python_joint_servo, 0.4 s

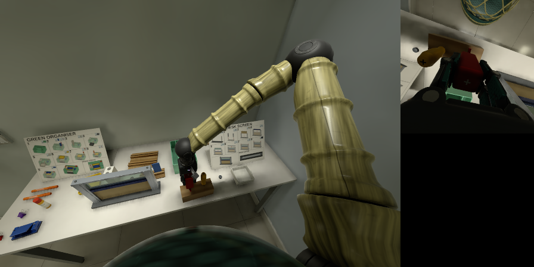R joints 117 21 50 130 92 52 -88, 500 -3 195, 0 1 -100, -12 99 0, 42. Torso joints 720. Base. Camera 134 -12 826, 74 -10 -66, -14 -99 0
arm.servo_j([2.039, 0.373, 0.870, 2.270, 1.609, 0.904, -1.537])
arm.gripper.move(0.042)
torso.move(0.720)
base.move(0.000, 0.000, 0.000)

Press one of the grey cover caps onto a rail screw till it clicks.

arm.servo_j([2.038, 0.373, 0.869, 2.268, 1.612, 0.905, -1.541])
arm.gripper.move(0.059)
